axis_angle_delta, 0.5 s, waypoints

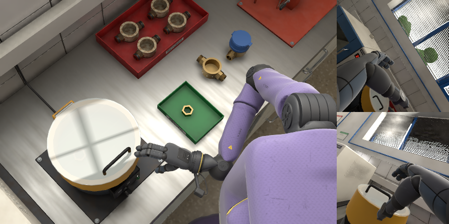R 377 -244 269, 82 -6 -57, 53 -30 79, 83, tips 16 -11 104, 26 92 107, 7 92 107. L 413 51 496, -3 -98 17, -100 4 8, 83, tips 17 11 104, 26 -92 107, 7 -92 107. Camera 394 113 1408, -6 -41 -91, -100 1 6

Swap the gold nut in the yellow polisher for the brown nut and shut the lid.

done
